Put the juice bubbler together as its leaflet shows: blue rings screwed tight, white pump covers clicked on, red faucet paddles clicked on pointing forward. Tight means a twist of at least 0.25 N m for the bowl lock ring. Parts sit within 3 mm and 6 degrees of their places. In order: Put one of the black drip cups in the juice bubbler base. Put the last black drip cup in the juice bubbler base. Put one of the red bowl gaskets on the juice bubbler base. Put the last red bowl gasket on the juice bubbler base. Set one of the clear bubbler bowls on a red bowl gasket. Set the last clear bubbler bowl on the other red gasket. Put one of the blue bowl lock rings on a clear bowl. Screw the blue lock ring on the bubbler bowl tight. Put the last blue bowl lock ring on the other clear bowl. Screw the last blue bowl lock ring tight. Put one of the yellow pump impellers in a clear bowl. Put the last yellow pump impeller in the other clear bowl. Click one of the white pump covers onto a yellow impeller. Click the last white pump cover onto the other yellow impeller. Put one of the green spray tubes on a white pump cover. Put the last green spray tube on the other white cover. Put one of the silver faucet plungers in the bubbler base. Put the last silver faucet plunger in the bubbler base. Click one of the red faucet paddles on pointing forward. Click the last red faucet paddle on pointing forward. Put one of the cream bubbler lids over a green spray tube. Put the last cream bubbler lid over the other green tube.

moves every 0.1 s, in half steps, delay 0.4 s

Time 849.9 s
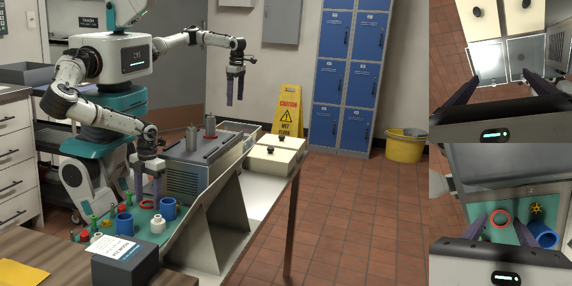C519 R449672584500600500579500438075e393572545 L530615739500600500460500408128e477545792

hold
hold
hold
hold
R500476500500506500500
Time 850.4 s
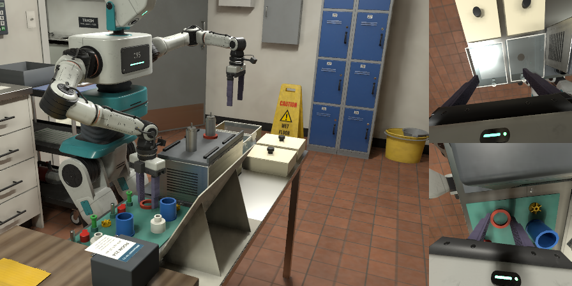C519 R449672584500600500579500438056e393572545 L530615739500600500460500408128e477545792

R500446500500512500500e491474495
R503416503500524500500
R504396505500534500500
R507386506501542502500
R511384510501546502500
R516384517501548502500
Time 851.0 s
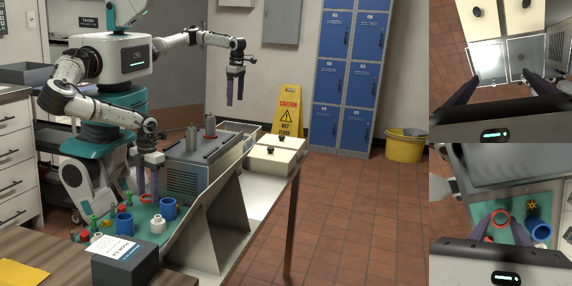C519 R449661584501600500572499430056e391567544 L530615739500600500460500408128e477545792

R522384521501550502500e531460502 Le500502500
R532388528501550502500e549454507
R541396534501550502500
R553408547501550502500
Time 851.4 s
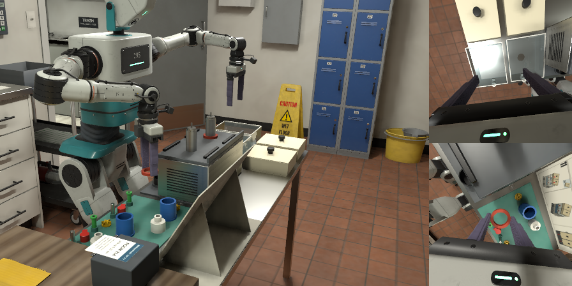C519 R452632587501600500540499408056e390560543 L530615739500600500460500408128e477545792

R565420559501550502500
R575436567500548500500
R581452570500546500500
R577466567500540500500e587468554
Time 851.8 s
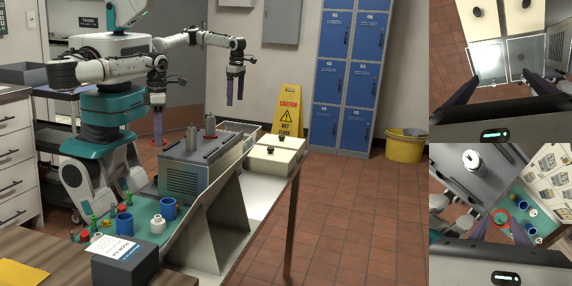C519 R462610596500600500503500400056e403551546 L530615739500600500460500408128e477545792

R570480561501534497500e571474552
R550506544501524497500
R528528525501516497500
R512538508
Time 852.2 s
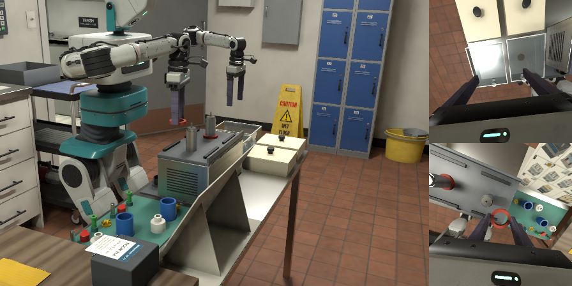C519 R479600611499600499470499404056e425543557 L530615739500600501460500408128e477545792

R503534503
R500522500
R500510500
R499504498
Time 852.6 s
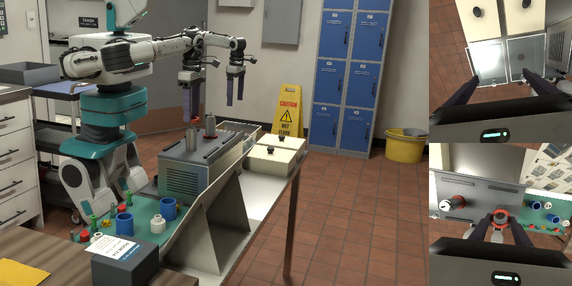C519 R484605616500600500461500408056e432544562 L530615739500600500460500408128e477545792

hold
R500502500
hold
R500500500
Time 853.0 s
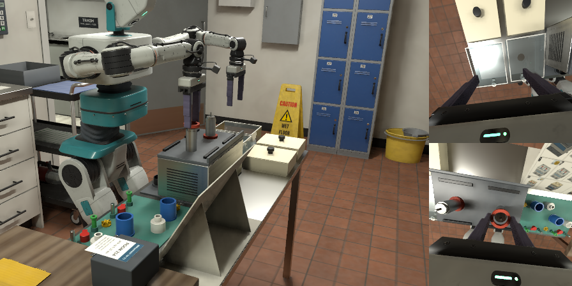C519 R484608616500600500461500408056e432545562 L530615739500600500460500408128e477545792

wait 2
R500500500
R500502500
R500504500
R500508500
R500510500
R500508500
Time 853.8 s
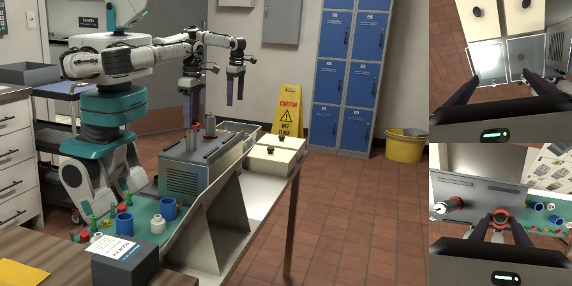C519 R484608616500600500461500408056e432546562 L530615739500600500460500408128e477545792

R500508500
R500510500
R500510500
R500508500
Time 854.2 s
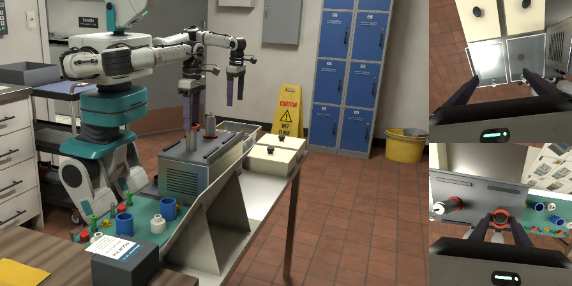C519 R484610615500600500461500408056e432546562 L530615739500600500460500408128e477545792

R500506500
R500504500
hold
hold
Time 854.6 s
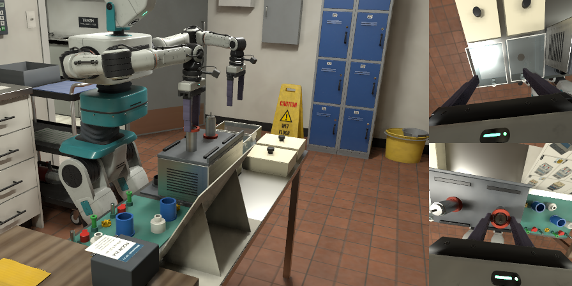C519 R484612615500600500461500408056e432547561 L530615739500600500460500408128e477545792

hold
R500520500
R500542500
R500558500
R500562500e502522499
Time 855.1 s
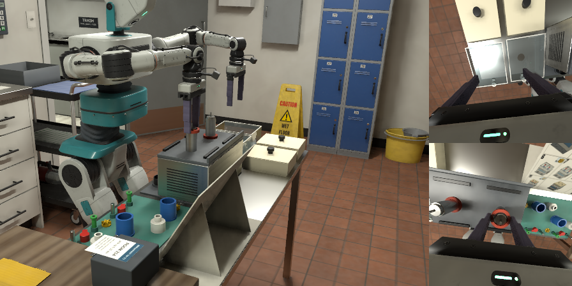C519 R484613615500600500461500408056e432548561 L530615739500600500460500408128e477545792

R500554500
R500542500
R500526500
R500512500
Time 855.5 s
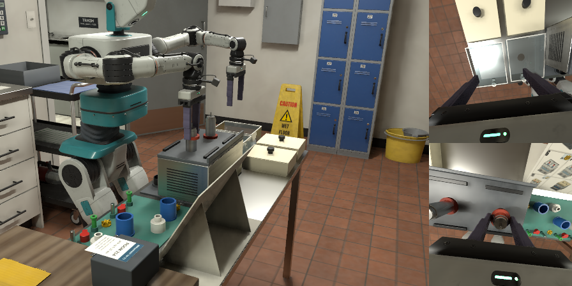C519 R484624615500600500461500408056e433553561 L530615739500600500460500408128e477545792

hold
R500500500
hold
hold
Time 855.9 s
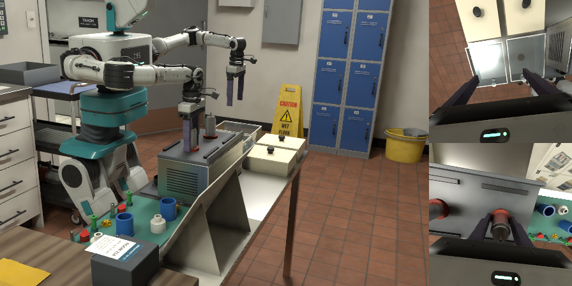C519 R484631615500600500461500408056e433556561 L530615739500600500460500408128e477545792

R500500500500500500515
R500500500500500500514
hold
hold
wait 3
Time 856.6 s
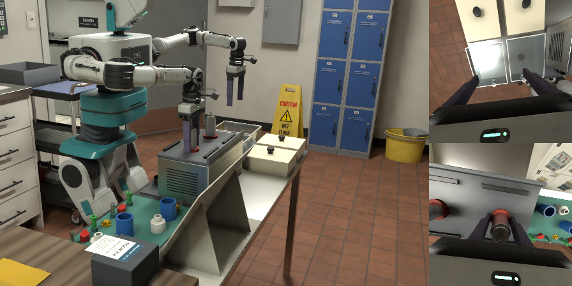C519 R484631615500600500461500408070e433556561 L530615739500600500460500408128e477545792

hold
R500474500 L506514519501500502460
R500444500500500500503 L513530540502500505460
R501414502 L522546560502500510460e503528503
R500398500 L528558575505500511460
R495400493 L531566585506500513460
R488418483 L533564586506500515460
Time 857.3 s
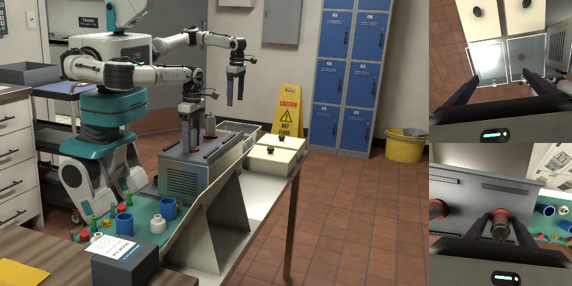C519 R484627615500600500461500408070e433553561 L531617742499600501460500408128e477547792

R476450460 L530562579507500512477
R464482437e445492463 L527556567506500508500
R453514418 L518544547505500507500
R445538408 L510532524
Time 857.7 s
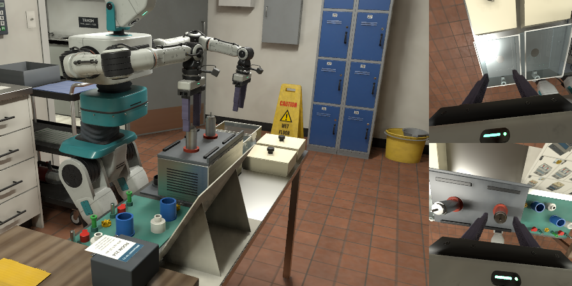C519 R483604614501600500461500408073e430544561 L538632761487599504460499408040e480551790

R444552407 L504520509
R445558408 L502508504502500499500
R446562412
R448564411e411522480
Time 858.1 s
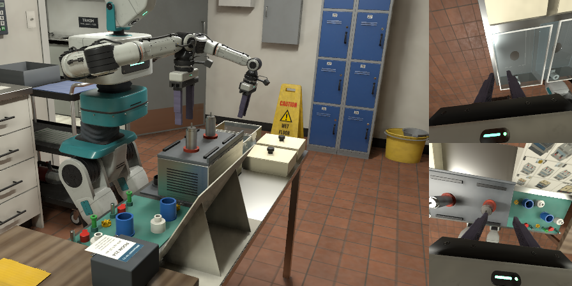C519 R475604600501600500461500408073e415546551 L542641772481598507460499408036e486554785

R448564411498502501500
R449562413 L500500500
R449564413
R448566411
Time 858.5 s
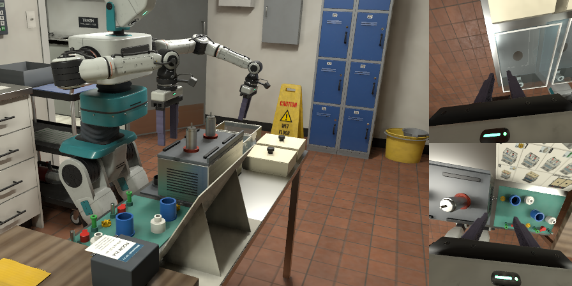C519 R462619577500600500461500408073e394553544 L542643772481598508460500408036e486554785

R448566411
R450562415
R452560420
R458556429
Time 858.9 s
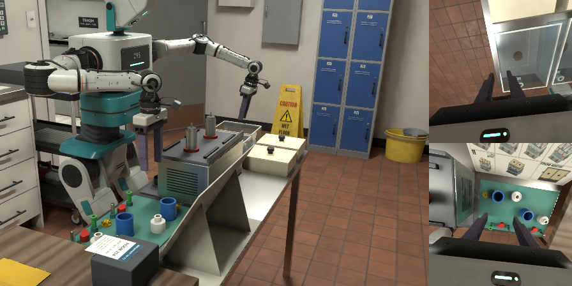C519 R452631560500600500460500408073e377558543 L542643772481598508460500408036e486554785

R471544449
R484532472
R493520490
R499510498
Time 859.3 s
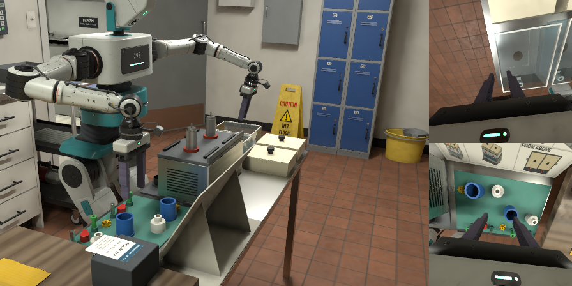C519 R441645542500600500460500408073e367560544 L542643772481598508460500408036e486554785

R502504499
hold
hold
L502522499
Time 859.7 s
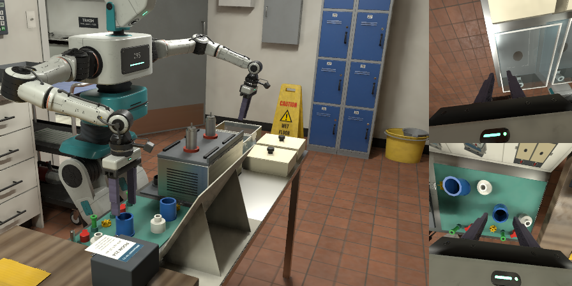C519 R438652536500600500460500408073e367561545 L542643772481598508460500408036e486554785

L504544498
L504558498
L502562499
L500552500500500500500
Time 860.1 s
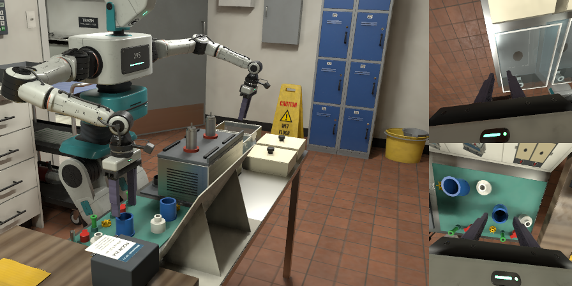C519 R438652536500600500460500408073e367561545 L542644772481598508460500408036e486554784

L500534500
L502518499
L500508500
hold
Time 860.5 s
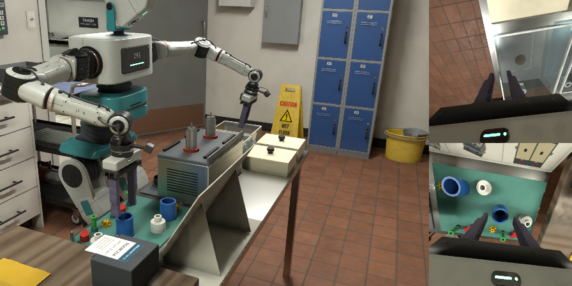C519 R438652536500600500460500408073e367561545 L543658772480598508460500408036e490559781

hold
L500500500500500500464
hold
hold
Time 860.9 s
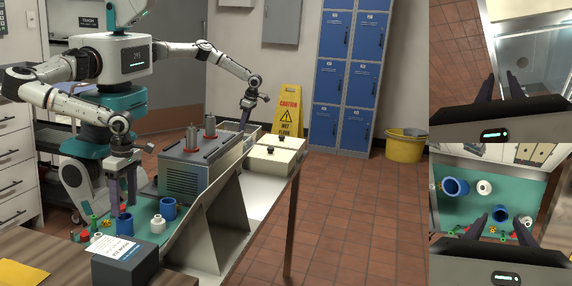C519 R438652536500600500460500408073e367561545 L543660772481598508460500408036e490560780

hold
hold
hold
hold
hold
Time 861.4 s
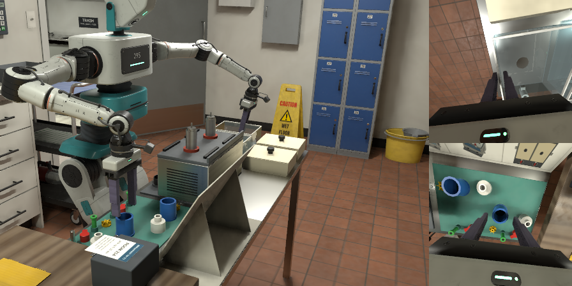C519 R438652536500600500460500408073e367561545 L543660772481598508460500408003e490560780

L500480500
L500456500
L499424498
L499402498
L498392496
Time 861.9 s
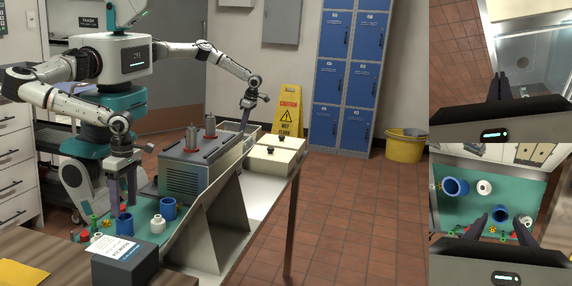C519 R438652536500600500460500408073e367561545 L543659772481598509460501408003e490560781

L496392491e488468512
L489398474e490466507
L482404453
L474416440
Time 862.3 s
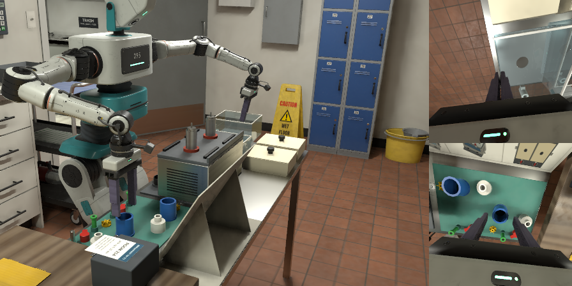C519 R438652536500600500460500408073e367561545 L543637772482598509460501408018e485554785

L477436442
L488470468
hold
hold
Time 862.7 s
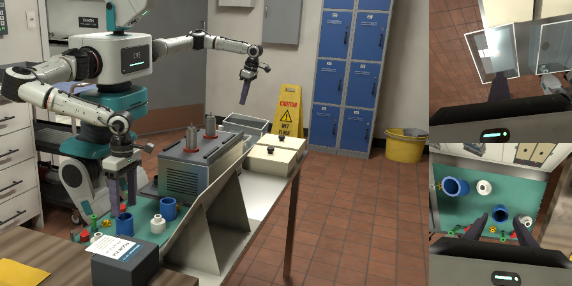C519 R438652536500600500460500408073e367561545 L540619763482598508460500408000e483548787

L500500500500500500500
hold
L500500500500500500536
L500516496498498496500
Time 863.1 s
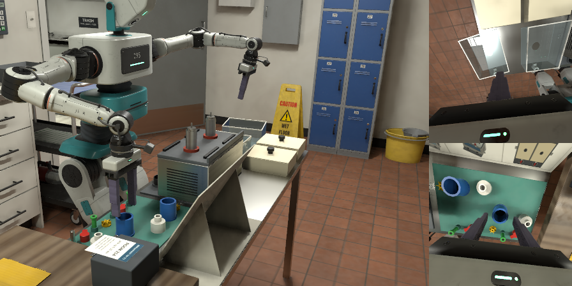C519 R438652536500600500460500408073e367561545 L538615759481598508460500408000e483547786

L502538490497496493500
L505564482495492489500
L507584475493488484500
L507588475494486481500
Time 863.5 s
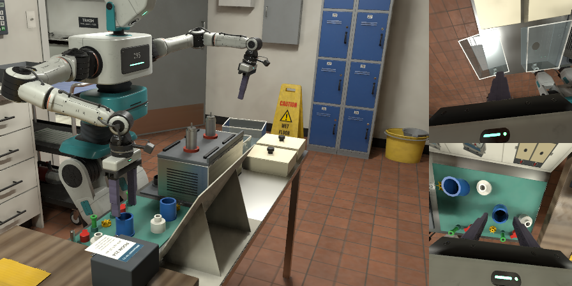C519 R438652536500600500460500408073e367561545 L538617758483598507461500408000e483547787

L506580478494486481500
L504562483494490487500
L502542490496496491500
L503524497498498495500
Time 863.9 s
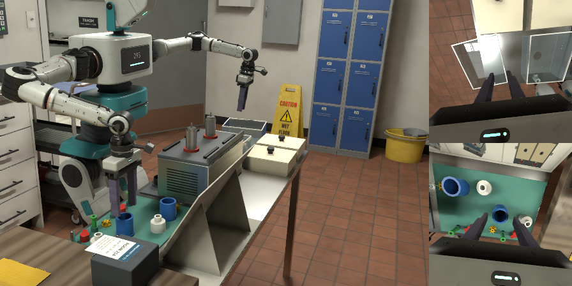C519 R438652536500600500460500408073e367561545 L540635753494600503470501405036e481552790

L502512499
hold
hold
hold
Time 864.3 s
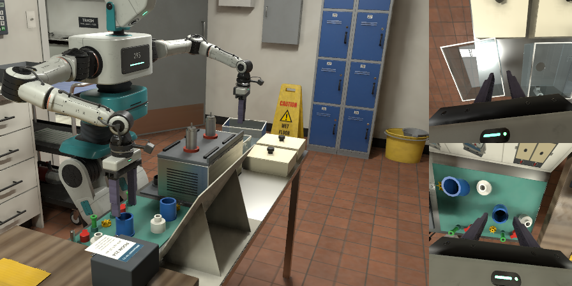C519 R438652536500600500460500408073e367561545 L540643752500600500473500404036e480555791

L498520501e501494497
L496542502499498498500
L498558501
L498564501
L500552500
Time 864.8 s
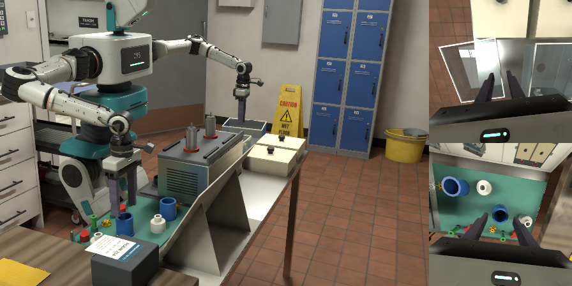C519 R438652536500600500460500408073e367561545 L540644752500600500473500404036e480555791

L500534500
L500518500
Re498500501 L500508500e498510501
hold
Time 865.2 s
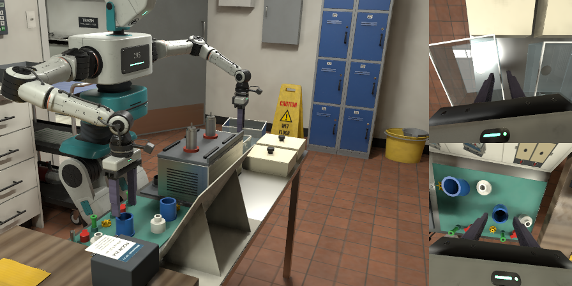C519 R438652536500600500460500408073e367561545 L540658752500600500474500403036e482557788

hold
hold
L500500500500500500464
hold
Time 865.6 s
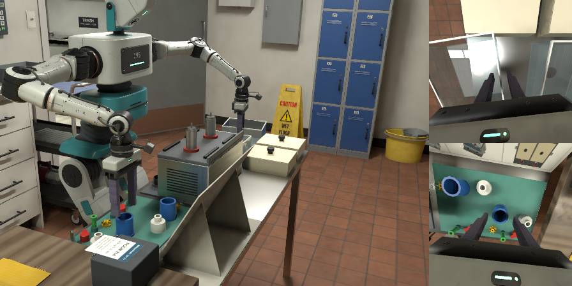C519 R438652536500600500460500408073e367561545 L540660752501600500474500403036e483559788

hold
hold
hold
hold
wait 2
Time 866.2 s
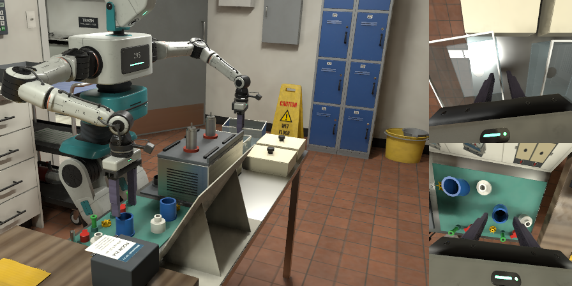C519 R438652536500600500460500408073e367561545 L540660752501600500474500403008e483559788

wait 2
L500478500
L498454496
L495428489502502499500
L484410479
L473406464502502499500
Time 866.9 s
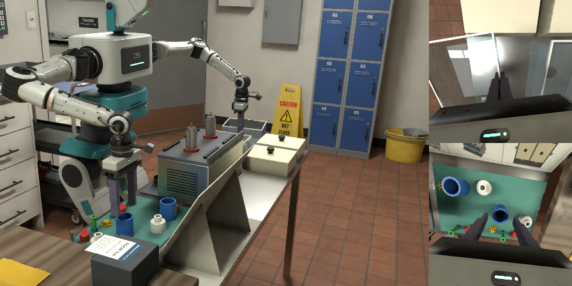C519 R438652536500600500460500408073e367561545 L539659752500600499474499403003e482559789

L461416450502504499500
L450428437
L446438427500504500500
L448444420e517480484
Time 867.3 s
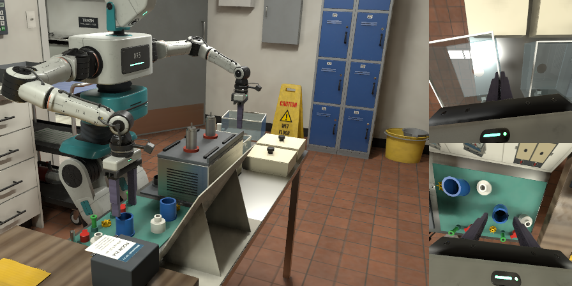C519 R438652536500600500460500408073e367561545 L537644748500600499474500404003e478556792

L451448417501504502500e529472472
L455448413503504501500e538468462
L459450411502504499500e541468454
L461450410502504499500e541464449
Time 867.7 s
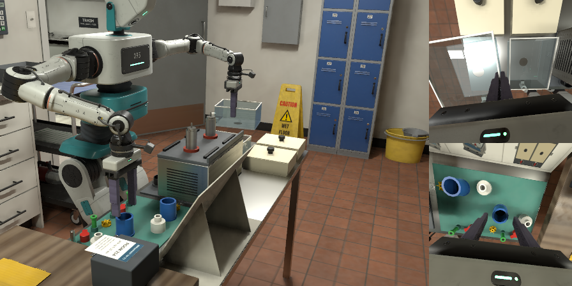C519 R438652536500600500460500408073e367561545 L525627732501600499471499404003e479553791

L463448409500506500500
L466448408
L469448409502504499500
L469448409502504499500
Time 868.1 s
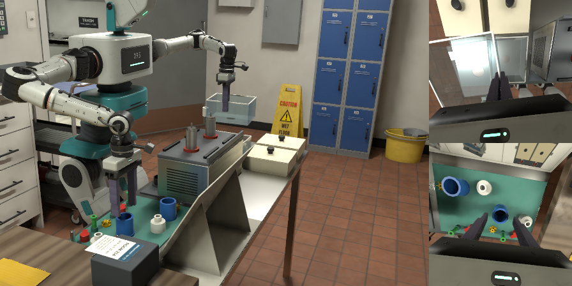C519 R438652536500600500460500408073e367561545 L516617712500600500469500405003e487546782

L469448409499504498500e527456416
L471448408499504498500e520454415
L471448408e515458410
L471450408502504499500e510462408
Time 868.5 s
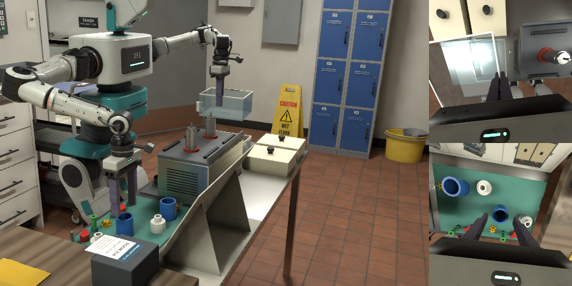C519 R438652536500600499460499408073e367561545 L509607695500600500467500406003e496538766

L473450407e503464407
L473450407499504498500e497466408
L473452407499504498500e490470408
L473460409e485476406
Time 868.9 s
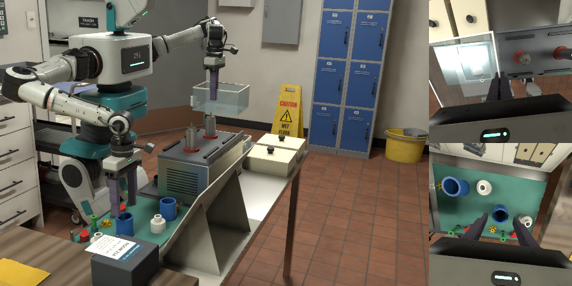C519 R438652536500600499460499408073e367561545 L502595672500600500464500407003e499529747

L476470415501504497500e482482410
L480488428e485492426
L485510445e489502446
L493534468e499514468
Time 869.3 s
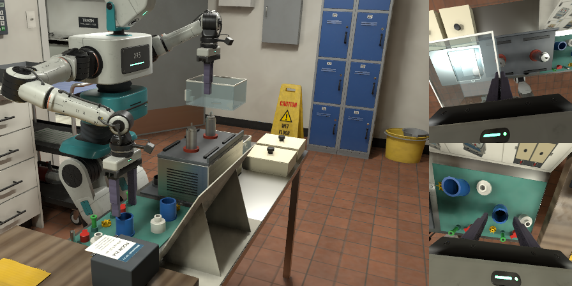C519 R438652536500600499460499408073e367561545 L497586653500600500462500407003e498523726

L496546486e504518485
L499540498e506514493
L501526502e503508497
L499514503e500504496
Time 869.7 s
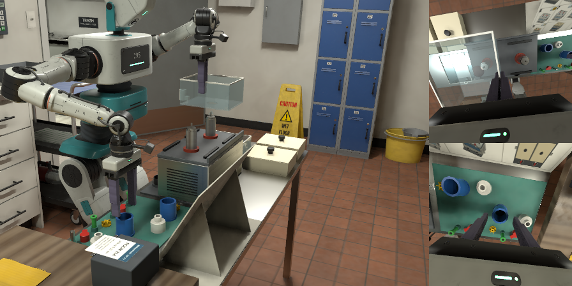C519 R438652536500600500460500408073e367561545 L492587638501600499461499408003e496523714

L500506500e499502494
L500500500504500498500e499500494
Le498498496
hold
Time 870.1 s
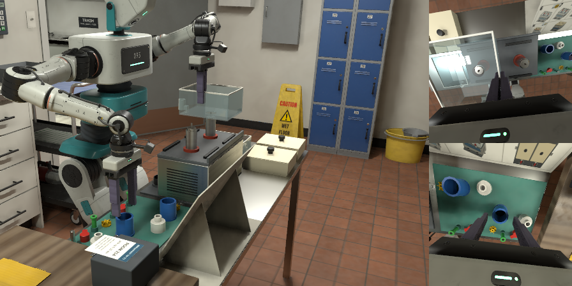C519 R438652536500600500460500408073e367561545 L492594638500600499461499408003e497526714

L501498502
hold
hold
hold
